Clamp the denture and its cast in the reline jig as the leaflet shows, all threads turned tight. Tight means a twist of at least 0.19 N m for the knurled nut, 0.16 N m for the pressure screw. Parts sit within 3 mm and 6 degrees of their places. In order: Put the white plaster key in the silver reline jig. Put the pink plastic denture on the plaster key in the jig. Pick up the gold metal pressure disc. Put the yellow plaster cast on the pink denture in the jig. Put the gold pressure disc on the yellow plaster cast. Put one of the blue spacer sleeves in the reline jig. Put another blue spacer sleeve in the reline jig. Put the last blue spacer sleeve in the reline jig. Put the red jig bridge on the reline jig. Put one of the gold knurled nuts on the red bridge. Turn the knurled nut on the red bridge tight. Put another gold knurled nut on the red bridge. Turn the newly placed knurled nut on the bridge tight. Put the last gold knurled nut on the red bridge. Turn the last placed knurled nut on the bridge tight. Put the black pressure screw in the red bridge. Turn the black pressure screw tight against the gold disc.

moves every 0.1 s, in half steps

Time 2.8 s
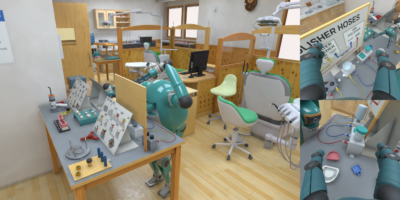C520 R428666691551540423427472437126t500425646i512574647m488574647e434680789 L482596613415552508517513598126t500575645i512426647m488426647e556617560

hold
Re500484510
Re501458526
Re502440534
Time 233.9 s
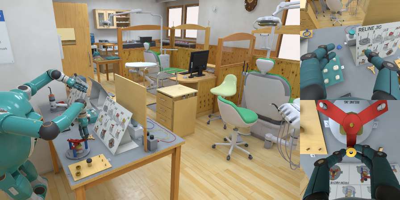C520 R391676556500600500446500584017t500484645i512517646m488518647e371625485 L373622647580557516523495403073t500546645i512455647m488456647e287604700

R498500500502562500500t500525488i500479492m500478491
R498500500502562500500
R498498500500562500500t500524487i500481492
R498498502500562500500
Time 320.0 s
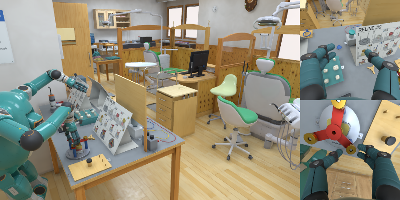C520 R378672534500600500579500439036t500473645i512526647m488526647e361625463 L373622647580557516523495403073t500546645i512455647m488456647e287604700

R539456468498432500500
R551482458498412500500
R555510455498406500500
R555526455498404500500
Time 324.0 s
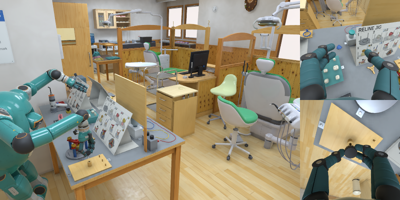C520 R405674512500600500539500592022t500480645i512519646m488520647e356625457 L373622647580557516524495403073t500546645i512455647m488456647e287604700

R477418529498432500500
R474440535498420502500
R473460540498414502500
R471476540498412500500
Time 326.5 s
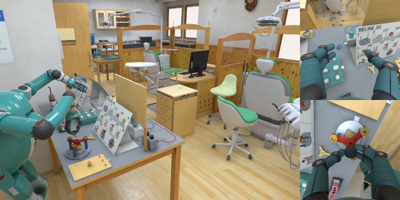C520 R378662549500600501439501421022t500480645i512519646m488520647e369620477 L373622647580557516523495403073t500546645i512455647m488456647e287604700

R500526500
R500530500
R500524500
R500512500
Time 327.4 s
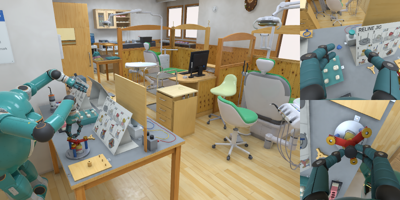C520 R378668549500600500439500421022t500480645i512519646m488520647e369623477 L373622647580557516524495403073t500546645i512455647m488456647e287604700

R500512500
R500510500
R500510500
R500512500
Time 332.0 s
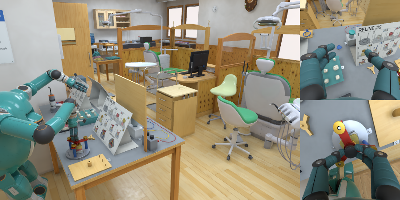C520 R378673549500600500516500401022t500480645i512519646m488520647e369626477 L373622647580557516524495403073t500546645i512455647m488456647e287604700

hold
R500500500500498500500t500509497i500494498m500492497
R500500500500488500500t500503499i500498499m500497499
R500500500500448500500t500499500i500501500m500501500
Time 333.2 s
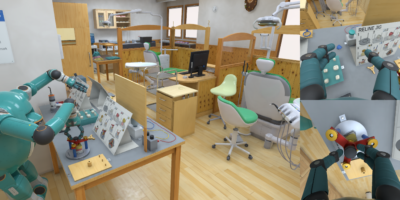C520 R378673549500600500592500540033t500474645i512524647m488525647e368626476 L373622647580557516523495403073t500546645i512455647m488456647e287604700

R500500498498382500500
R500500500498380500500e500494498
R500500500498380498500
R500500498498382498500
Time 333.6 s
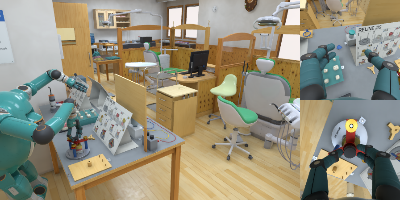C520 R378673549500600500527500596033t500474645i512525647m488525647e368626476 L373622647580557516524495403073t500546645i512455647m488456647e287604700

R500500498498382500500
R500500498498380500500
R500500500498380500500
R502500500498382500500
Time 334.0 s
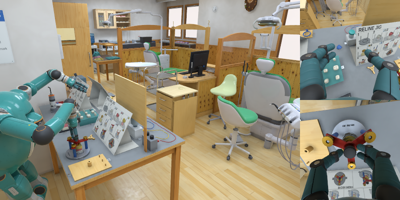C520 R378673549499600500442499582033t500474645i512525647m488525647e368626476 L373622647580557516523495403073t500546645i512455647m488456647e287604700

R502500500498382498500
R500500500498382498500
R500500500498380498500
R502500502498380500500
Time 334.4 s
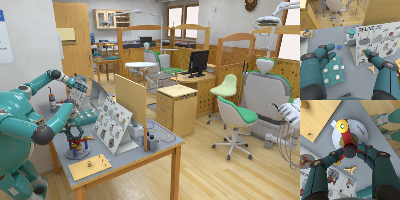C520 R378673549500600500400500507033t500474645i512525647m488525647e368626476 L373622647580557516523495403073t500546645i512455647m488456647e287604700

R502500502496380501500
R502500502498382498500
R500500500498390498500
R500500500498430500500
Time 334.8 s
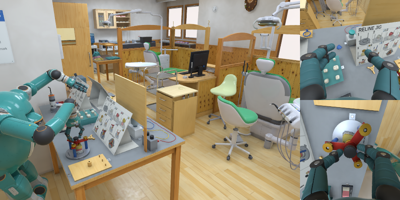C520 R378673549500600499427500432033t500474645i512525647m488525647e368627476 L373622647580557516523495403073t500546645i512455647m488456647e287604700

R500500500500474500500
Re500492498
hold
hold
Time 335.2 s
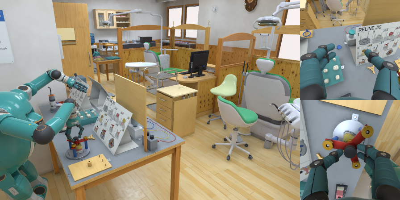C520 R378673549500600500430500428033t500474645i512525647m488525647e368626476 L373622647580557516523495403073t500546645i512455647m488456647e287604700

R500500500500502500500t500504500i500496500m500495500
R500500500500506500500t500512500i500488500m500487500
R500500500500510500500i500488500
R500500500500522500500t500501499i500500499m500499499
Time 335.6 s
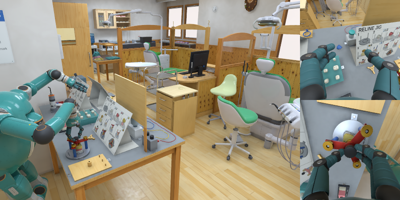C520 R378673549500600500426500433023t500479647i512519648m488520648e368626476 L373622647580557516523495403073t500546645i512455647m488456647e287604700

R500502498500556500500t500505497i500499498m500497497
R500502498502590502500t500510494i500495496m500493495
R498500500502604502500t500512495i500494497m500492496
R498500498502608500500t500513495i500492498m500490497
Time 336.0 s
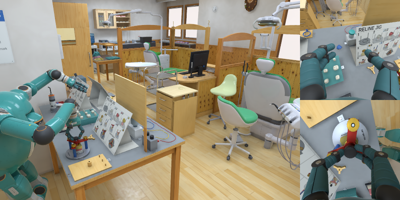C520 R378673549500600500400500491023t500479645i512519645m488519646e368626476 L373622647580557516523495403073t500546645i512455647m488456647e287604700

R498498498502608500500t500513496
R498498500502608500500
R498498500502608500500e498494498
R498500500502608500500
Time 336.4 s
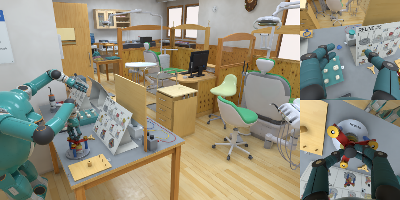C520 R378673549500600500425500566022t500479645i512518646m488519646e368626476 L373622647580557516523495403073t500546645i512455647m488456647e287604700

R498500500502610502500
R496500501502610502500
R496500501502608500500
R498500502502608500500e502496500
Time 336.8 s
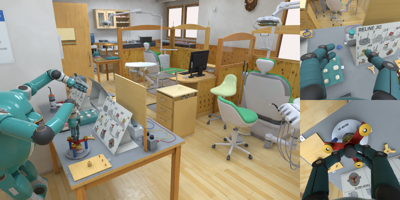C520 R378673549500600500496500600022t500479645i512518646m488519646e368626476 L373622647580557516523495403073t500546645i512455647m488456647e287604700

R498500502502608500500
R498500502502608500500
R498500502502608500500
R498500502504608499500
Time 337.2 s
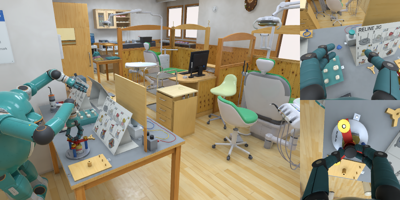C520 R378673549500600500570500572022t500479645i512518646m488519646e368626476 L373622647580557516523495403073t500546645i512455647m488456647e287604700

R498500502504608499500
R500500502502608500500e500494500
R501500504502608502500
R500500502502608500500
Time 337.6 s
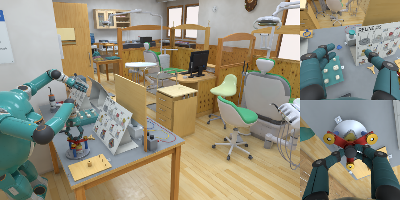C520 R378673549500600500600500499022t500480645i512519646m488520646e368626476 L373622647580557516523495403073t500546645i512455647m488456647e287604700

R502500502502608500500
R502500502502608500500
R502500502502610500500
R502500500502610500500
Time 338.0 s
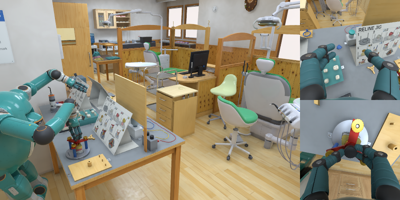C520 R378673549500600500568500427022t500480645i512519646m488520646e368626477 L373622647580557516524495403073t500546645i512455647m488456647e287604700

R502500500502608500500e500494498
R502500500502600500500
R502500500502564500500
R500500500500524500500
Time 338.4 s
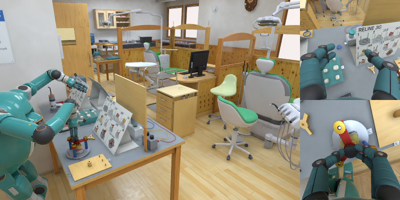C520 R378673549500600500516500401022t500480645i512519646m488520646e368626476 L373622647580557516523495403073t500546645i512455647m488456647e287604700

hold
hold
R500500500500498500500t500509497i500494498m500493498
R500500500500488500500t500503499i500498499m500497499
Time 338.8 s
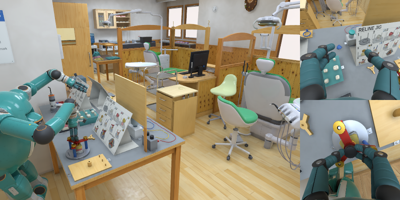C520 R378673549500600500517500401022t500479645i512519646m488520646e368626477 L373622647580557516523495403073t500546645i512455647m488456647e287604700

R500500500500448500500t500499500i500501500m500501500
R500500500498408500500t500498500i500502500m500502500
R500500500498388498500t500497500i500503500m500503500
R498500500498382498500t500497500i500503500m500503500
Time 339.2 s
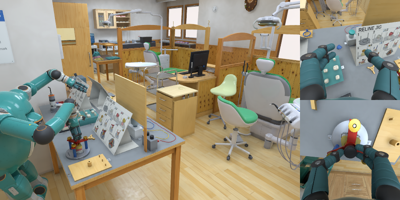C520 R378673549501600500575499434028t500476645i512521646m488522647e368626477 L373622647580557516524495403073t500546645i512455647m488456647e287604700

R498500500498382500500m500503500
R498500500498384500500i500503500
R500500500498384500500t500499500
R500500498498382500500
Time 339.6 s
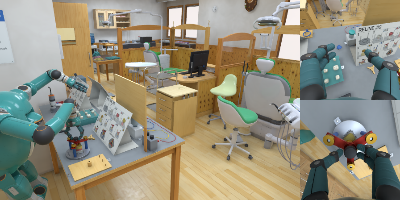C520 R378673549500600500599500516033t500475645i512524646m488525647e368626476 L373622647580557516523495403073t500546645i512455647m488456647e287604700

R500500498498382500500
R498500498498384500500
R498500500498384500500
R500500500498382500500
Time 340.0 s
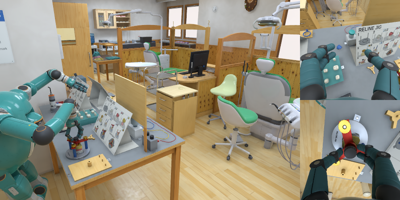C520 R377673549500600501551500586033t500474645i512525646m488525647e368627476 L373622647580557516523495403073t500546645i512455647m488456647e287604700

R500500498498382498500e500492498
R500500498498384498500
R502498498498384500500
R502500500498382500500
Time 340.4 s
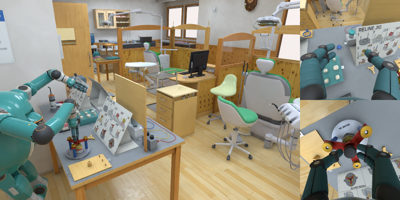C520 R378673549500600501467499594033t500474645i512525646m488525647e368626476 L373622647580557516523495403073t500546645i512455647m488456647e287604700

R500500500498382500500
R500500500498384498500
R502500500498384498500
R502500500496382501500
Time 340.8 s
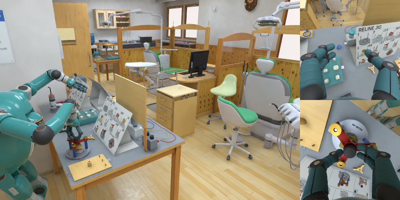C520 R378673549500600500406500535033t500474645i512525646m488525647e368626476 L373622647580557516523495403073t500546645i512455647m488456647e287604700

R502500500496382501500
R500500502498384500500
R500500502500384500500
R500500500498392498500
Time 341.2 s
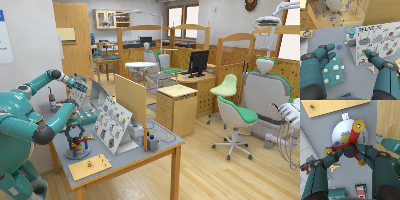C520 R378673549500600500412500452033t500474645i512525646m488525647e368626476 L373622647580557516524495403073t500546645i512455647m488456647e287604700

R502500500498432498500
R500500500500474500500
R500500500
hold
Rt500504500i500496500m500496500
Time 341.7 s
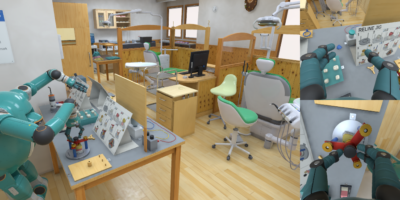C520 R378673549500600500424500435033t500474645i512525646m488525647e368626476 L373622647580557516523495403073t500546645i512455647m488456647e287604700

R500500500500502500500t500512500i500488500m500488500
R500500500500506500500m500488500
R500500500500512500500t500500499i500501500m500500499
R500500500500522500500t500504497i500500498m500498498
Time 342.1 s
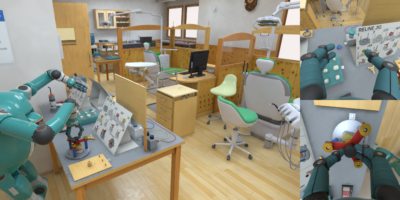C520 R378673549500600500421500438024t500478647i512519648m488520648e368626476 L373622647580557516524495403073t500546645i512455647m488456647e287604700

R500502498500554500500t500510495i500496497m500494496
R500500498502586500500t500512495i500493497m500492497e500494498
R498500498502602500500t500513496i500492498m500491498
R498500498502606500500m500492498
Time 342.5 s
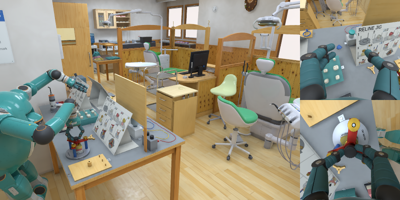C520 R378673549500600500401500489023t500479645i512519646m488519646e368626476 L373622647580557516524495403073t500546645i512455647m488456647e287604700

R498500498502608502500
R498500498502608502500
R496500501502606500500
R496500501502606500500e500494500
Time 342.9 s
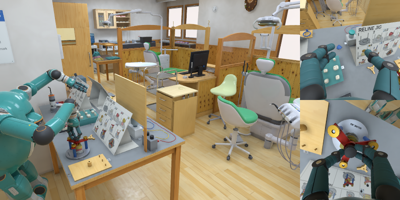C520 R378673549500600500423500564022t500479645i512519646m488519646e368626476 L373622647580557516523495403073t500546645i512455647m488456647e287604700

R496500501502606502500
R496500501502606502500
R496500503502606500500
R496500503502606500500
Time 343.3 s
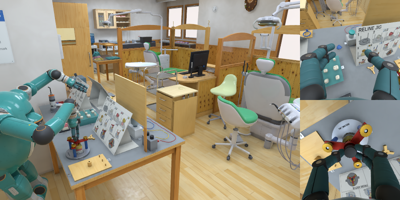C520 R378673549500600500482500598022t500479645i512519646m488519646e368626476 L373622647580557516524495403073t500546645i512455647m488456647e287604700

R496500503502606502500
R498500502502606502500
R498500502502606500500e500496500
R499500504504608499500
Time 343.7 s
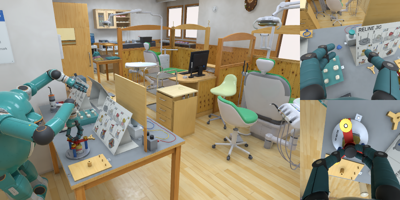C520 R378673549500600500565500576022t500479645i512519646m488519646e368626476 L373622647580557516523495403073t500546645i512455647m488456647e287604700

R499500504504608499500
R501500504502606500500
R501500504502606500500
R500500502502606500500
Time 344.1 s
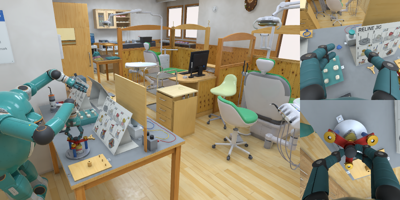C520 R378673549500600500600500506022t500480645i512519646m488519646e368626476 L373622647580557516524495403073t500546645i512455647m488456647e287604700

R502500502502606500500e500496500
R502500502502606500500i500492497m500490497
R502500502502608500500
R502502502502608500500
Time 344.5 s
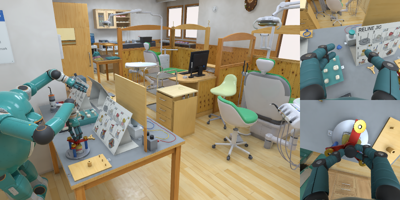C520 R378673549500600500574500433022t500480645i512519646m488519646e368626476 L373622647580557516523495403073t500546645i512455647m488456647e287604700

R502500500502606500500
R502500500502598500500
R502500500502562500500
R502500500500524500500
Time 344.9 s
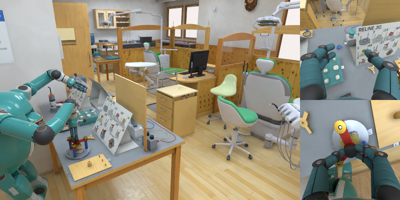C520 R378674549500600500518500402022t500480645i512519646m488519646e368627476 L373622647580557516523495403073t500546645i512455647m488456647e287604700

hold
hold
R500500500500498498500t500509497i500494498m500493498
R500500500500488498500t500503499i500498499m500498499
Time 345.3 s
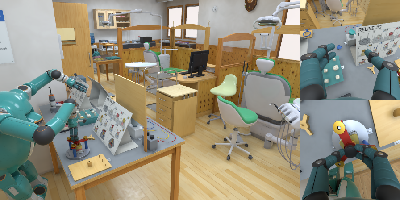C520 R378674549500600500516500401022t500480645i512519646m488519646e368627477 L373622647580557516523495403073t500546645i512455647m488456647e287604700

R500500500500450500500t500499500i500501500m500501500
R500502500498410500500t500498500i500502500m500502500e500492498
R500502500498390500500t500497500i500503500m500503500
R498500500498386500500t500497500i500503500m500503500
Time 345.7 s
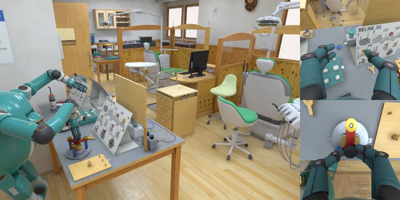C520 R378674549500600500567500426027t500477645i512521646m488522647e368626476 L373622647580557516523495403073t500546645i512455647m488456647e287604700

R498500498498386500500m500503500
R498500498498386500500i500502500
R498500500498386500500t500499500
R500500500498386498500t500499500
